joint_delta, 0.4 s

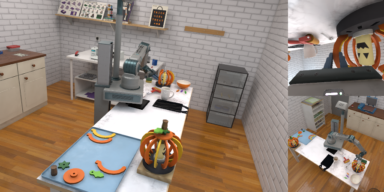R joints -76 70 10 71 -64 96 152, 320 494 95, 77 -54 -34, 59 80 6, 19. Torso joints 567. Base. Camera 138 -1582 738, 3 92 -38, 99 2 11

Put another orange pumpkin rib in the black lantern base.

R495497502501504505502514 B500500500
